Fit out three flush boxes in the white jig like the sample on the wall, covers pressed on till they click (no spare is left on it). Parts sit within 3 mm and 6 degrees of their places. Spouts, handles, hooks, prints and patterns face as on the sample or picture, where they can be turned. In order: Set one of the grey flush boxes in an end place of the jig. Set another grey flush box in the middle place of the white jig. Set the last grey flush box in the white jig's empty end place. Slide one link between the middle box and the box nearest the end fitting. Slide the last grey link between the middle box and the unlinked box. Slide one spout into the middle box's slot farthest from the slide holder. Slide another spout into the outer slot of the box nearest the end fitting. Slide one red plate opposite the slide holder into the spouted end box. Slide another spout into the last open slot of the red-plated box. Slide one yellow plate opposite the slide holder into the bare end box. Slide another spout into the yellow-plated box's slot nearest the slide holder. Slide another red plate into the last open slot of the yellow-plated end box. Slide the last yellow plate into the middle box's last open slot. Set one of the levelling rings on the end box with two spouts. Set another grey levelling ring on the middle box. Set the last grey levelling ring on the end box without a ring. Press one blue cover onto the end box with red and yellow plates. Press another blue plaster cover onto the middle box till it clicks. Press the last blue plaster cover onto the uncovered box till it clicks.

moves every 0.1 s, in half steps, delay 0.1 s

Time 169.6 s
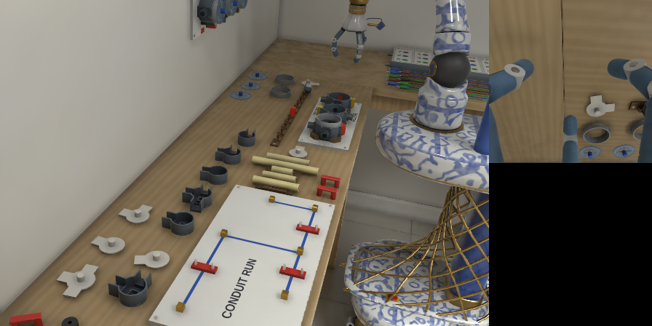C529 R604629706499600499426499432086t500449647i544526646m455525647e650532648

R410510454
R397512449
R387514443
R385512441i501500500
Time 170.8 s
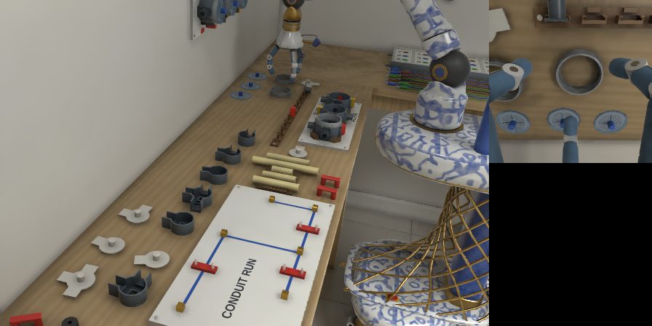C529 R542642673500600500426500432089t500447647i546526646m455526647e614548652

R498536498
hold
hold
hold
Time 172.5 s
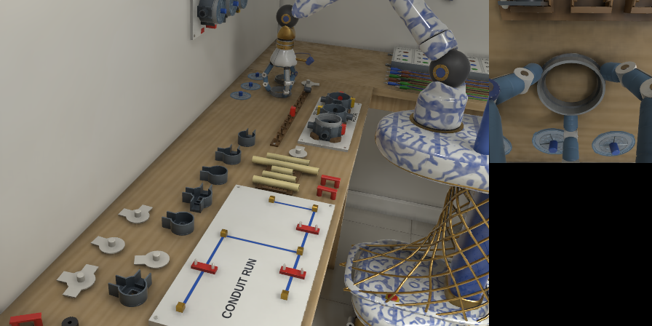C529 R542653673499600500426499432068t500459647i537521647m463522647e612552654

R500494500t500514496i481489495m518489495
R500470500i482490495
R502442500
R503422497
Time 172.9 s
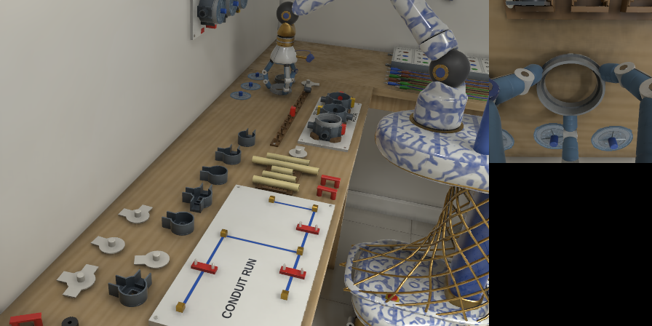C529 R542646673499600500426499432066t500460646i536521646m464521646e613549653

R506420490500502500500
R522436462
R544458429e546450459
R559478407
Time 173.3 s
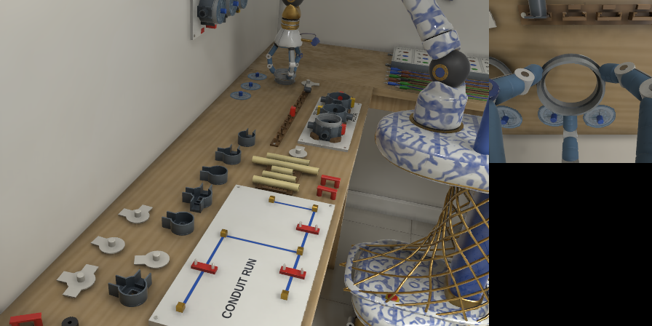C529 R547633666499600500426499433066t500460646i536521646m464521646e621540646

R566494399
R567500395
R569500393
R570500392498498498500
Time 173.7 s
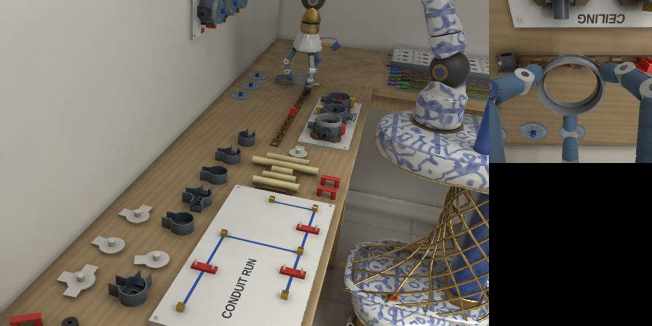C529 R563632642499600501426500433066t500460646i536521646m464521646e632530632

R569502393
R565506398
R563512404
R548524428
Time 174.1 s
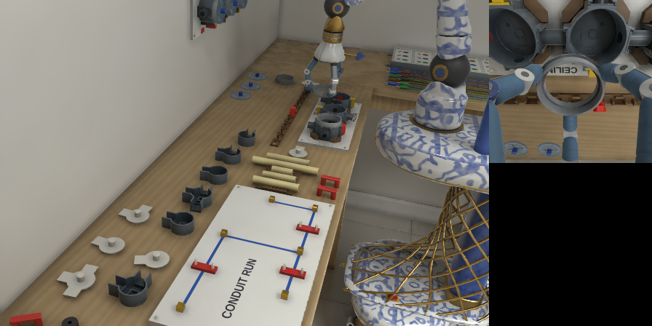C529 R575634624499600501426499432066t500460646i536521646m464521646e643525618

R529534455497500497500
R512526479
Rm518491495
hold
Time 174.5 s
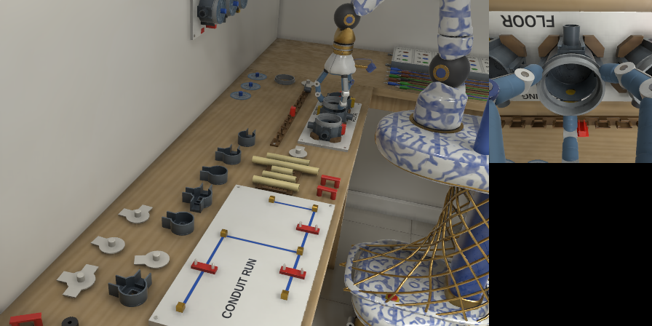C529 R579638617500600500426500432066t500460646i536521646m464521646e643525617

hold
R500508502
R500516502
R500518502498500500500
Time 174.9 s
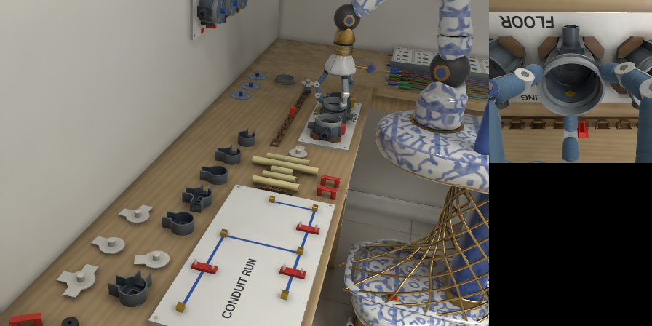C529 R579640618500600500426500432066t500460646i536521646m464521646e642525618

R500518502
R502520500
R502522500
R500520500500500500500
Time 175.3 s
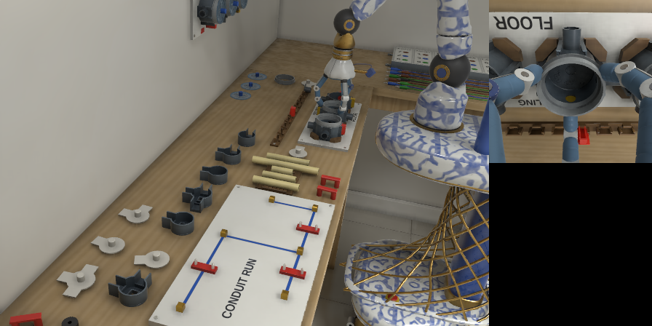C529 R580642618499600499426499432066t500460646i536520646m464521645e640525619

hold
hold
hold
R502510500t500510498i487493497m512493498
R502506500t500503500i495498500m504497500
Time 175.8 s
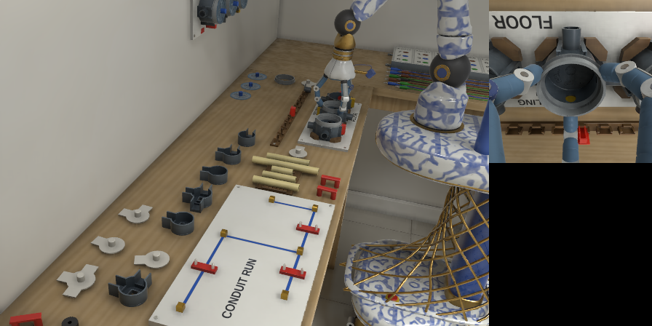C529 R579643618499600499426498432066t500460646i536520646m464521645e641526619

R502506500t500499500i501500500m499500500
Rt500498500i501500500m499500500
R500506500t500498500i502500500m499501500
Rt500498500i502501500m498501500
Rt500494500i505503500m495503501
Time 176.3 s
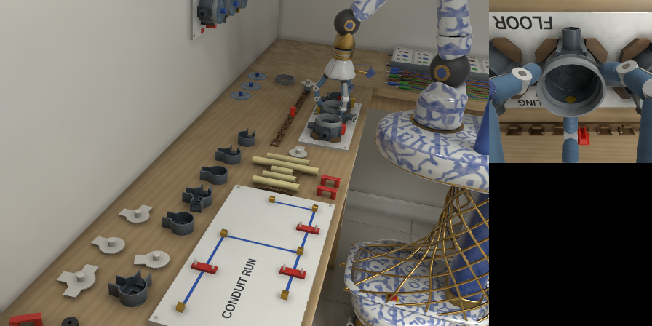C529 R579643618499600499426499432071t500457646i539521646m463522644e641526619

R502502500t500491501i507505501m492505502
R502490500t500491501i506505501m490505502
R500478500t500496500i502502500m491505502
R498468500i500501500m496502501
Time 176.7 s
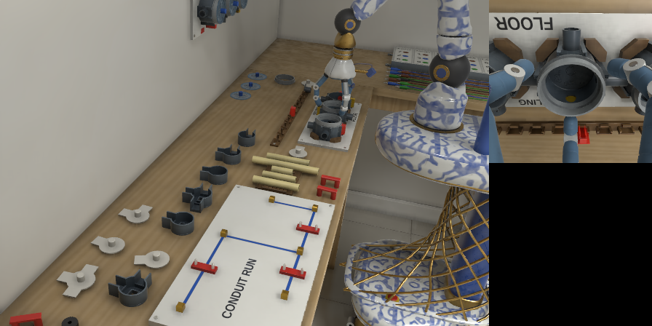C529 R580640618499600499426499432088t500448647i545526647m454526646e642525618

R500466500t500501500i499500500m501499500
R500478500m503498500
hold
hold
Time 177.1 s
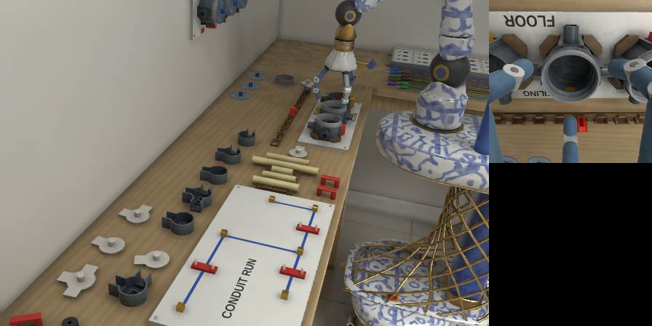C529 R579636618499600499426499432087t500449646i544526646m455526647e645524615

hold
R493482526t500498500i502501500m499501500
R481468555
R470472586
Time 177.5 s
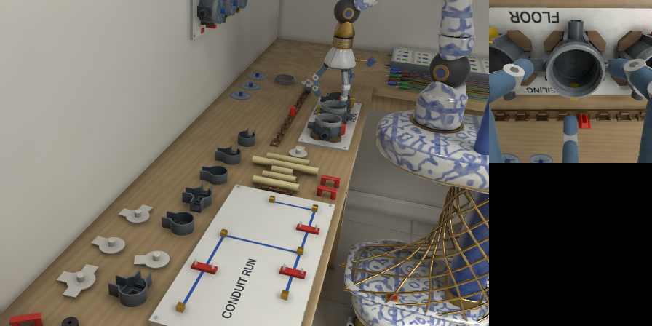C529 R578632623499600499426499432088t500448647i545526646m455526647e645524616

R462488609
R459498622
R458500626
R458500624502500502500e464528580
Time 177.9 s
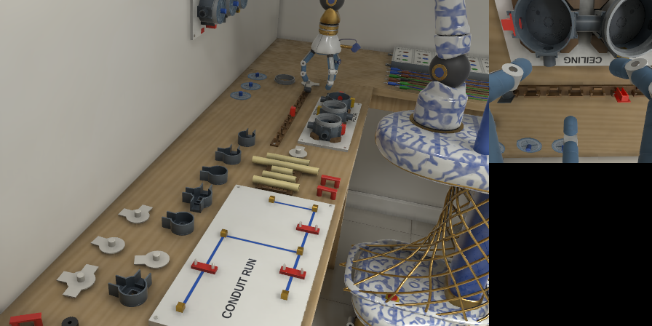C529 R569631647500600498426499432089t500447646i546527646m455526647e637528629

R458500626
R459502628
R458502624
R456500624
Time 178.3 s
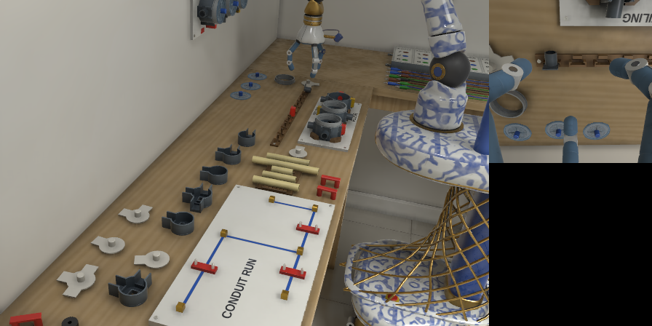C529 R559631676500600498426499432089t500447646i546527646m455526647e629536646

R456502624
R457506622504500501500
R459514613
R468538587
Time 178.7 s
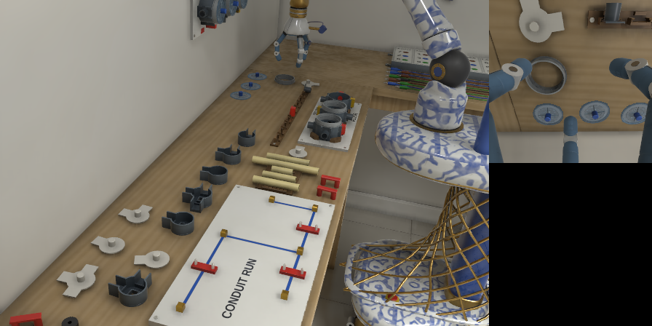C529 R551632698500600499427499432089t500447646i546527646m455526647e620550660

R479562556
R489570525
R495564507
R498538498
